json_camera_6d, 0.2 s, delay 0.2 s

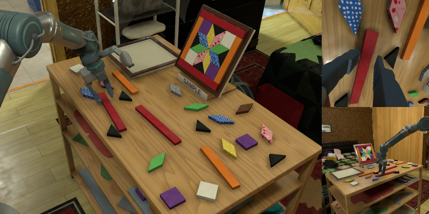R -204 -51 1372, 25 69 68, 86 -48 16, 37. Base. Camera 840, 2 -79 -61
{"arm": {"position": [-0.204, -0.051, 1.372], "rotation": [-0.436, -0.551, 0.712, 0.865, -0.475, 0.162], "gripper": 0.037}, "base": [0.000, 0.000, 0.000]}

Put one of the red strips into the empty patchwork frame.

{"arm": {"position": [-0.204, -0.035, 1.385], "rotation": [-0.436, -0.551, 0.712, 0.865, -0.475, 0.162], "gripper": 0.037}, "base": [0.000, 0.000, 0.000]}
